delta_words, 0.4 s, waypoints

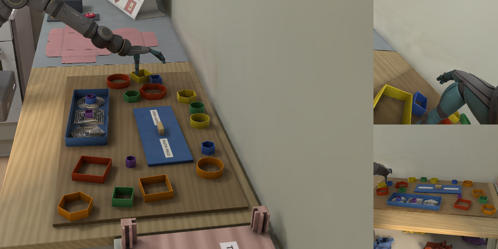R -116 720 1675, 39 92 11, 90 -40 16, 81, tips 13 -15 101, 18 94 102, 4 95 103. Base. Camera 1661, 2 50 87, 100 -3 0

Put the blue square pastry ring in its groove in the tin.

R right 9 up 5 tipnear 2 ccw 2 tipleft 5 close 8t500510503i500482503m499480502 B500500500
